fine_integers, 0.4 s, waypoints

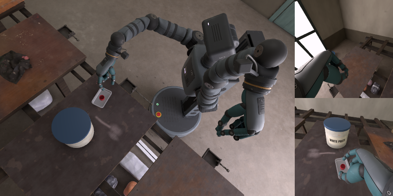R 532 66 820, -24 39 -89, 89 45 -4, 16, tips 14 33 124, 21 87 126, 5 40 64, -9 38 59, -21 38 55. L 221 396 1198, 39 18 -91, 29 -95 -6, 0, tips 14 -39 123, 19 -49 125, 7 -43 68, -10 -41 61, -22 -40 55. Camera 497 487 1665, -16 -37 -91, -99 7 15
53194,6585,81996,-14241,-22963,-2922,1557,1375,3287,12408,2126,8685,12587,518,4002,6421,-941,3753,5909,-2093,3797,5470,22091,39625,119798,-29234,-4150,-6324,0,1384,-3868,12316,1893,-4938,12510,671,-4341,6830,-952,-4075,6110,-2167,-3962,5545

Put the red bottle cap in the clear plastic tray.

53091,6532,82121,-14221,-22953,-2894,1553,1374,3268,12411,2120,8681,12585,516,3994,6419,-964,3805,5929,-2046,3803,5487,22106,39618,119800,-29218,-4143,-6321,0,1401,-4161,12202,1829,-5087,12504,669,-4342,6821,-960,-4106,6152,-2143,-3961,5585
